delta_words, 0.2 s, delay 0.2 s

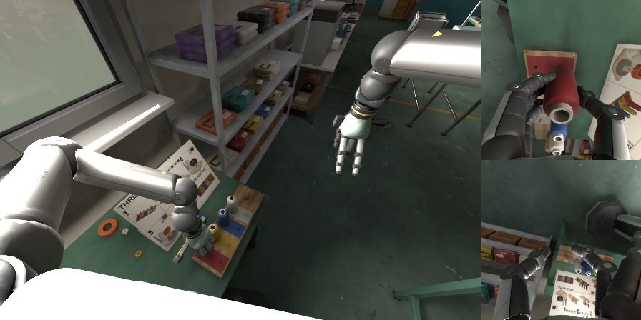R 335 426 424, 1 100 3, -16 3 -99, 34, tips 0 -27 145, 23 103 129, 0 25 147, -23 102 130. L -147 701 202, 0 100 0, -87 1 50, 40, tips 0 30 145, 23 -16 146, 0 -28 147, -23 -17 147. Base. Camera 1648, 0 75 66, 100 0 0

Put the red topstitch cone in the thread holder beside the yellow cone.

R right 0 open 1t500500500i500500500m500500500r500501499 L down 10 near 1 close 15t500485495i500508497m500510498r500509497 B500500500
